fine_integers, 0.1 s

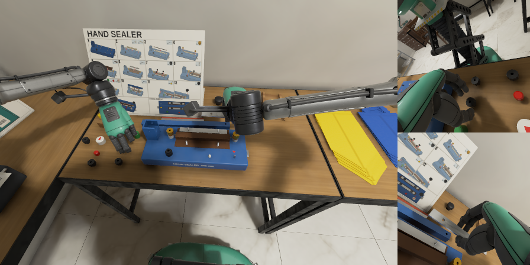R 513 -50 126, 26 -3 -97, 97 -1 26, 13, tips 15 34 124, 24 62 125, 6 61 126, -10 42 56, -22 42 51. L 443 283 40, 0 0 -100, 83 56 0, 33, tips 16 -22 125, 24 -71 125, 7 -70 125, -10 -40 66, -21 -39 60. Base. Head 4 43. Camera 151 6 495, 61 6 -79, 8 -100 -1
51282,-4962,12618,20852,20550,2477,1322,1537,3354,12431,2394,6211,12527,567,6142,12553,-1044,4183,5600,-2194,4214,5085,44283,28283,3953,-14782,-27721,-11,3318,1565,-2250,12478,2353,-7095,12510,664,-7040,12486,-985,-4043,6627,-2099,-3880,5972,0,0,0,774,7456

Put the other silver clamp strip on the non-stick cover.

47428,-540,12500,20324,20565,2891,42,1630,4827,11964,2291,5524,12317,542,5372,12255,-1067,4206,5583,-2150,4214,5072,44287,28289,4031,-14787,-27733,-14,3355,1550,-2259,12479,2363,-7133,12517,667,-7041,12488,-989,-4051,6624,-2072,-3869,5976,-12,-6,0,774,7453
